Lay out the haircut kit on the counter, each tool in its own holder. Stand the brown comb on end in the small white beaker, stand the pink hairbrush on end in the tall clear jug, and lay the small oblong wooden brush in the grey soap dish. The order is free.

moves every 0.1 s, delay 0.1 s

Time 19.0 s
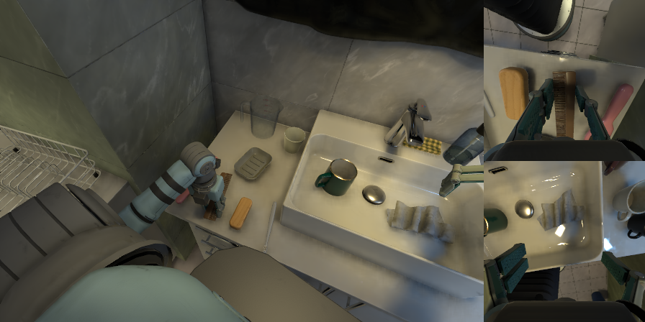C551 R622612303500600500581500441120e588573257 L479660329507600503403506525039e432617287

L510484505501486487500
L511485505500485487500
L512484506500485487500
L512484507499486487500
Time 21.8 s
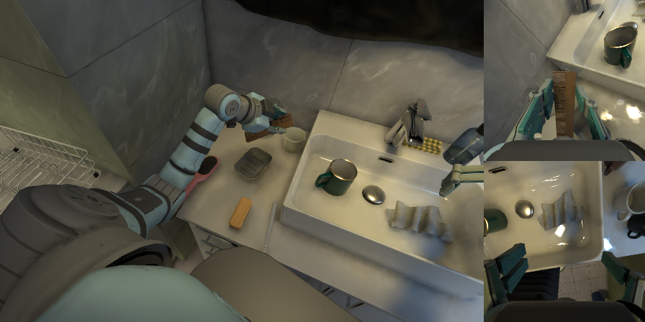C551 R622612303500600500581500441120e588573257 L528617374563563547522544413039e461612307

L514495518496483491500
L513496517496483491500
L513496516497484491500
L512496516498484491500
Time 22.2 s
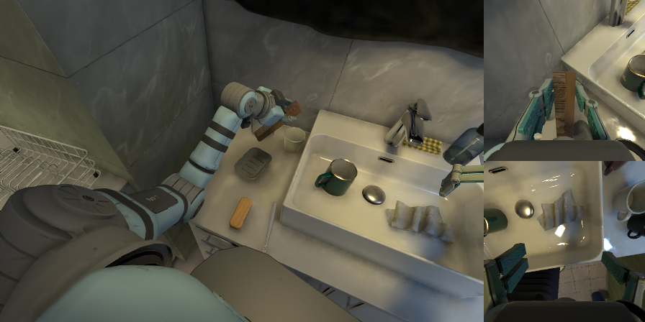C551 R622612303500600500581500441120e588573257 L534614382558558557548532418039e472611307

L511498515497483491500
L511498515498483491500
L511499515499483491500
L511499513499483491500
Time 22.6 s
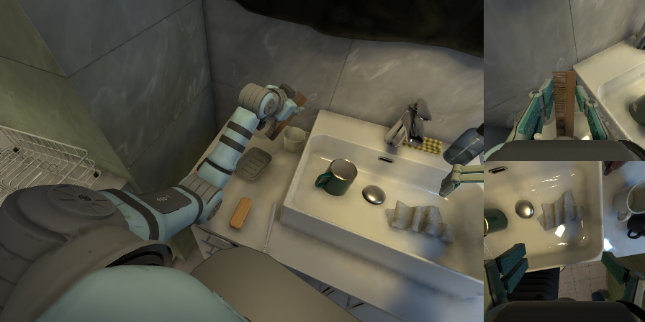C551 R622612303500600500581500441120e588573257 L540613389551553568570521432039e481610306

L510499513500483490500
L510499513501483490500
L510501513501484491500
L510502514502484491500
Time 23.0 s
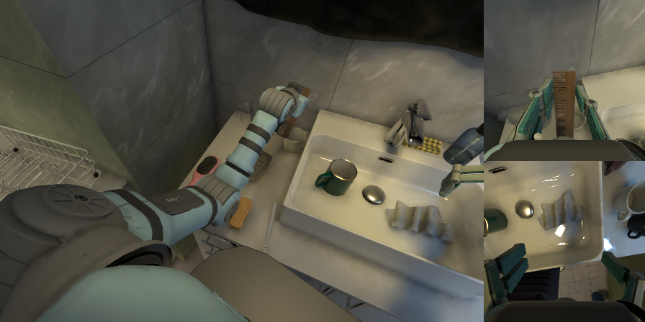C551 R622612303500600500581500441120e588573257 L544613395540547579587509451039e490607304

L511503514502486492500
L512504512502490495500
L510504510502494498500
L505503506501497499500
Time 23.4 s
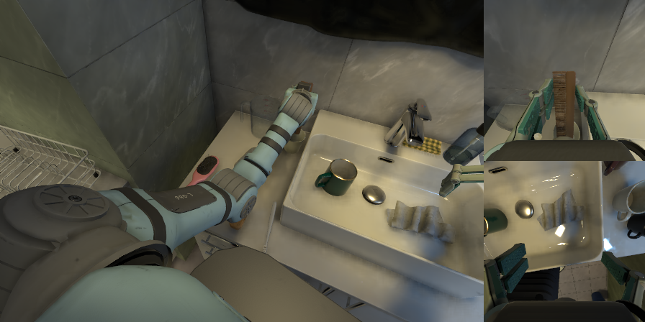C551 R622612303500600500581500441120e588573257 L549614401529541586595500468039e497602305

hold
hold
hold
L500500500
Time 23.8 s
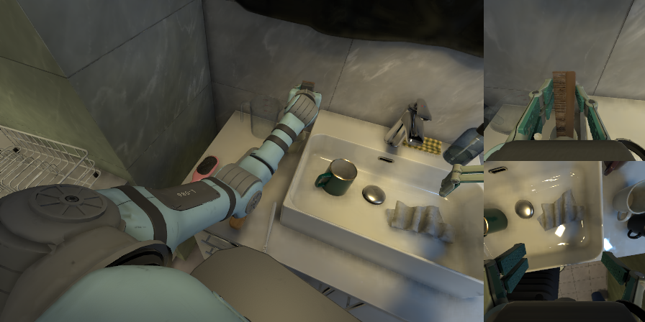C551 R622612303500600500581500441120e588573257 L550615402528541587595500469039e497601305

hold
L500505500
L500513499
L499524499
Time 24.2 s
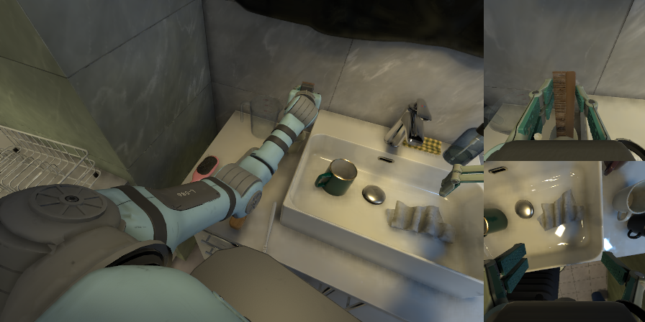C551 R622612303500600500581500441120e588573257 L550618402528541587595500469039e497601305

L499535499
L500538500
L500534499
L500525499
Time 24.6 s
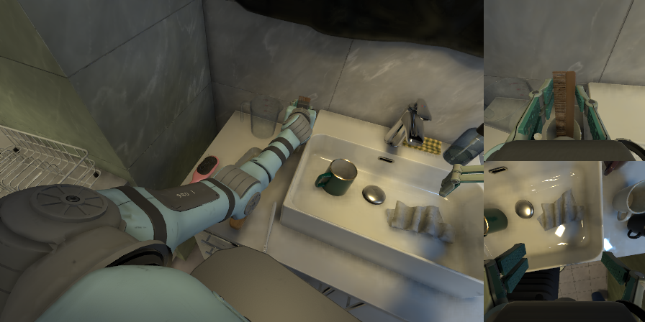C551 R622612303500600500581500441120e588573257 L550632402528540587595500469039e497601305

L500517500
L500509500500500500513
hold
hold
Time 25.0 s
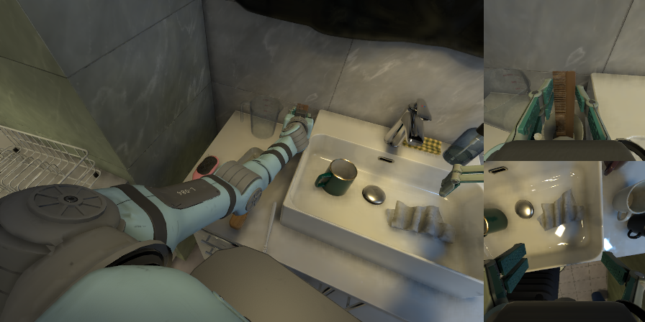C551 R622612303500600500581500441120e588573257 L550637402528540587595500469051e497600306

hold
hold
hold
L497496494
L493494487
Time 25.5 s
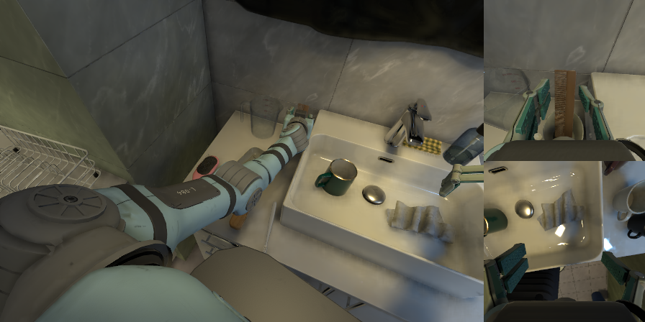C551 R622612303500600500581500441120e588573257 L550637402528540587595500469052e497602305

L483496481498500501500
L473499478497500502503
L466503472496501502500
L461506466494501503500
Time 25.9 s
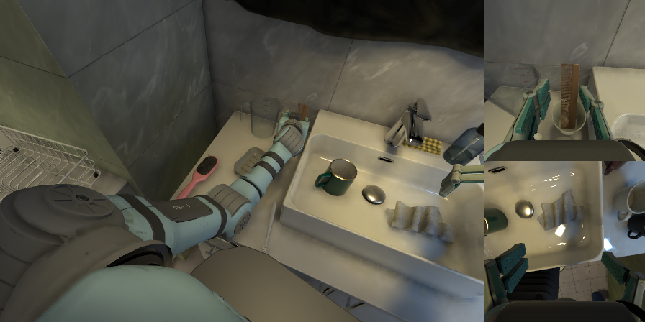C551 R622612303500600500581500441120e588573257 L542636393528544585595500469055e487615294

L462507462492501504500
L464509459492501504500
L467510457493501504500
L469511455493501503503
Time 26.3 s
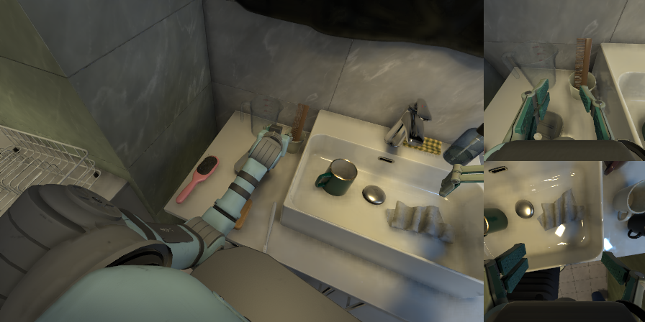C551 R622612303500600500581500441120e588573257 L526639376528555579594501466055e474624281

L471511455494502503500
L473512455494503503500
L474513453494503502500
L475513453495503502500
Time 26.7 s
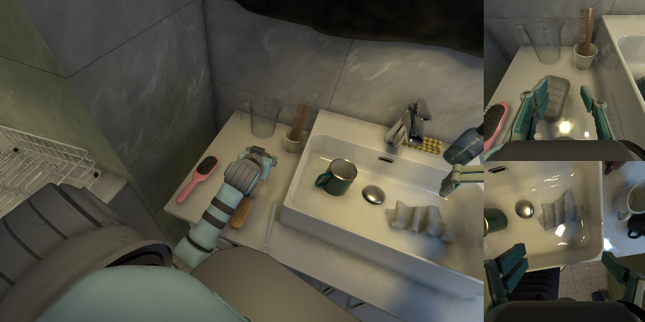C551 R622612303500600500581500441120e588573257 L513643356528562573593502463058e462628266

L477513452495504502500
L478513450495504502500
L480513453495504501500
L482513457496504501500
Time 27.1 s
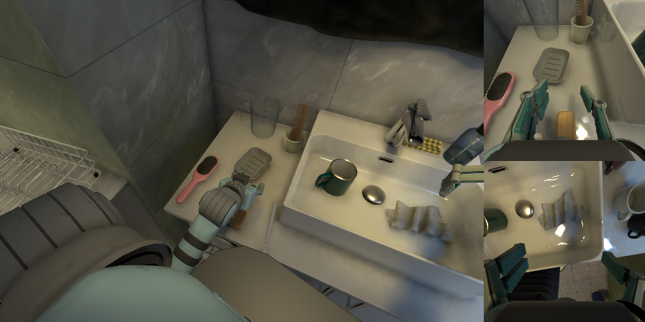C551 R622612303500600500581500441120e588573257 L504648335531567567590501457058e451626247

L487510468
L492507478
L496504489
hold
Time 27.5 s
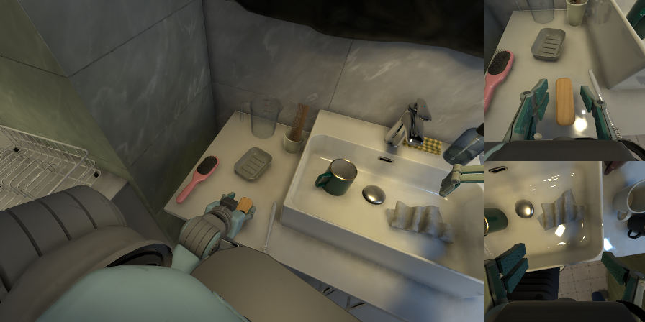C551 R622612303500600500581500441120e588573257 L499652322532569565589500455058e447622236

hold
hold
L500506500
L500513500
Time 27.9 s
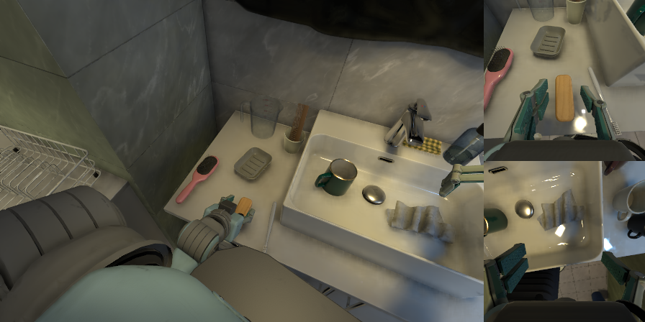C551 R622612303500600500581500441120e588573257 L499653322532569564589500455058e447622236

L500517500
L500518501
L500514501
L500509500500501500500
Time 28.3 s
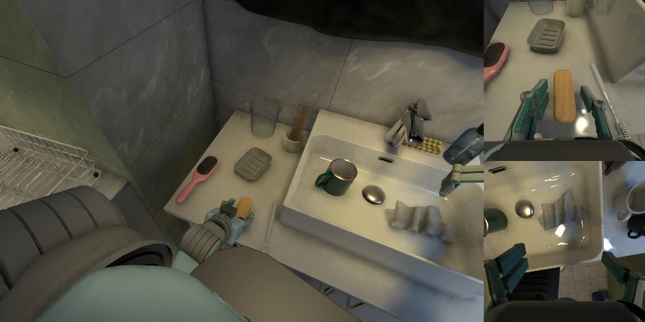C551 R622612303500600500581500441120e588573257 L499660323532569564589500455058e446622236

L500504500
hold
L500500500
L500500500500500500468
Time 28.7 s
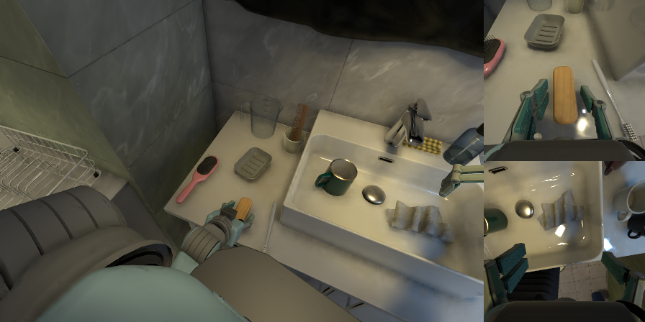C551 R622612303500600500581500441120e588573257 L499662323533569564589500454058e445622236

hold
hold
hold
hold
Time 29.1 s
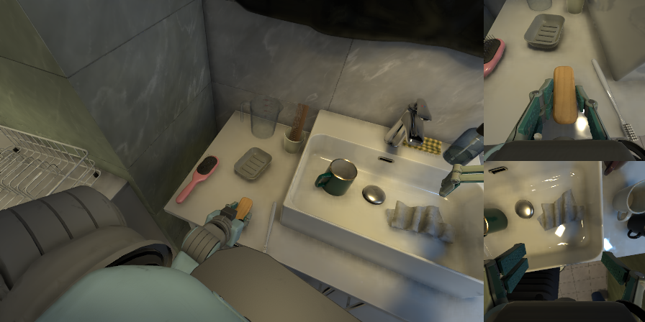C551 R622612303500600500581500441120e588573257 L499662323533569564589500454038e445622236

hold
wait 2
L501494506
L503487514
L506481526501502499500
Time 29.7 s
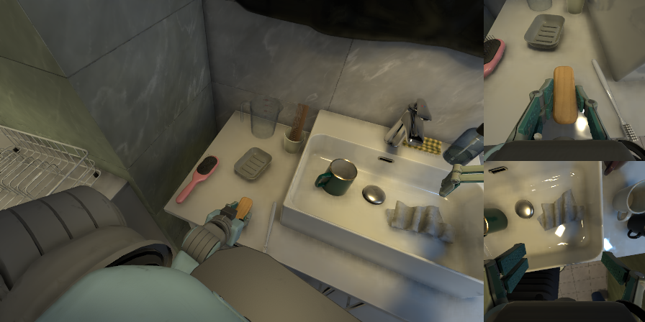C551 R622612303500600500581500441120e588573257 L499660325533569564589500454038e445623240

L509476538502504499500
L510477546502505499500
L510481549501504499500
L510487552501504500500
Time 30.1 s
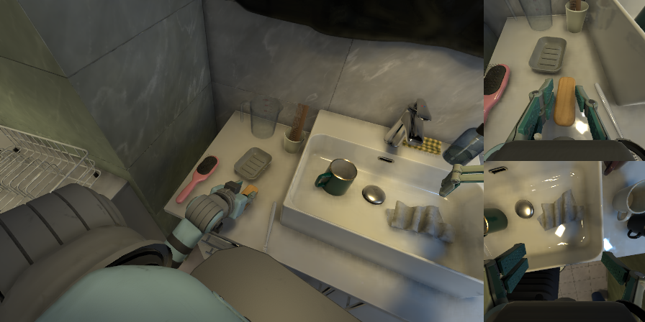C551 R622612303500600500581500441120e588573257 L503651341538568563586500449039e443626264

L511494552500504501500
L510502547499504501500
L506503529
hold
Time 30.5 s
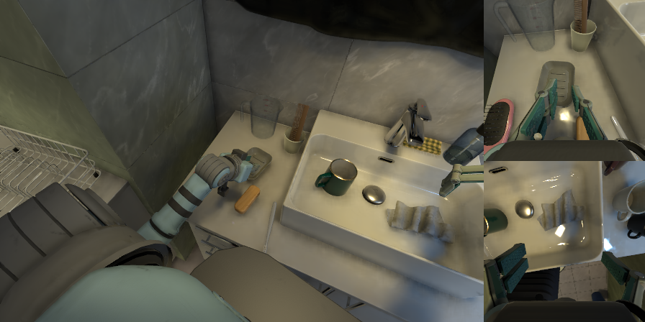C552 R622612303500600500581500441120e588573257 L508650362540569560583500444026e447623283

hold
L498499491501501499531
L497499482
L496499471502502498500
